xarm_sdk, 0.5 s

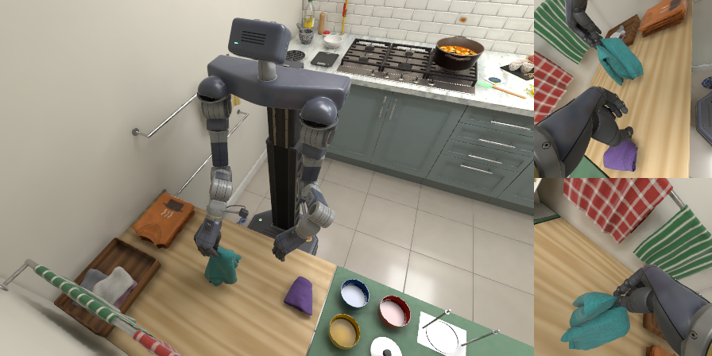R 525 4 1017, 10 0 -99, 99 0 10, 0, tips 15 42 125, 26 52 126, 1 50 127, -13 47 121, -28 49 109. L 379 219 953, 0 0 -100, -65 76 0, 27, tips 15 -26 124, 21 -68 125, 4 -68 125, -12 -68 122, -28 -71 109. Base. Camera 813 411 1899, -58 -33 -75, -44 90 -6
right.set_servo_cartesian([524.8, 4.1, 1016.9, 174.1, 0.1, 90.0])
right.set_gripper_position(0)
right.move_thumb(14.7, 41.6, 125.4)
right.move_index(25.9, 51.7, 126.2)
right.move_middle(1.3, 50.2, 126.7)
right.move_ring(-12.8, 47.2, 121.5)
right.move_little(-28.0, 49.2, 109.3)
left.set_servo_cartesian([379.2, 218.8, 952.7, -179.8, -0.3, -139.7])
left.set_gripper_position(242)
left.move_thumb(15.1, -26.0, 124.2)
left.move_index(21.2, -68.4, 125.1)
left.move_middle(4.2, -68.2, 125.0)
left.move_ring(-12.4, -68.4, 121.8)
left.move_little(-27.6, -70.6, 109.3)
base.move(0.0, 0.0, 0.0)

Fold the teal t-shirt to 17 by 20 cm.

right.set_servo_cartesian([467.4, 4.6, 1017.6, 178.4, 0.3, 90.0])
right.move_thumb(18.3, 74.0, 110.5)
right.move_index(18.9, 34.2, 118.4)
right.move_middle(4.6, 38.8, 120.6)
right.move_ring(-12.8, 47.5, 121.7)
right.move_little(-27.9, 49.4, 109.3)
left.set_servo_cartesian([379.2, 218.7, 952.8, -179.8, -0.3, -139.7])
left.set_gripper_position(240)
left.move_thumb(15.1, -25.6, 124.1)
left.move_index(21.3, -68.7, 125.0)
left.move_middle(4.3, -68.9, 125.1)
left.move_ring(-12.4, -68.1, 122.0)
left.move_little(-27.5, -70.5, 109.0)
base.move(0.1, 0.0, 0.0)
